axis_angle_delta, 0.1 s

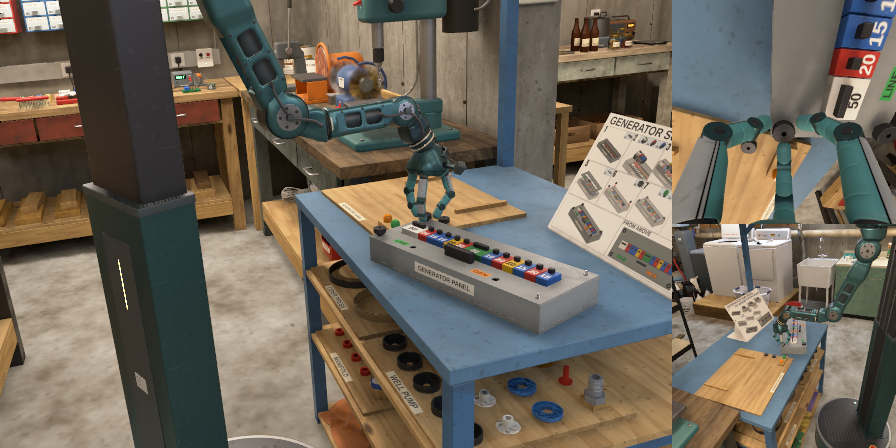R 480 -169 80, -9 0 -100, -85 52 8, 34, tips 0 -25 152, 22 13 152, -22 12 152. Base. Camera -604 -1105 576, 62 71 -34, 74 -67 -6

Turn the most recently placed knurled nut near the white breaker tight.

position: -0.1 0.0 0.0; rotation: 0.01 0.00 -1.00 0.5; gripper: 2.7; thumb: 0.0 0.5 0.0; index: -0.4 -0.2 0.0; middle: 0.4 -0.2 0.0
base: 0.0 0.0 0.0
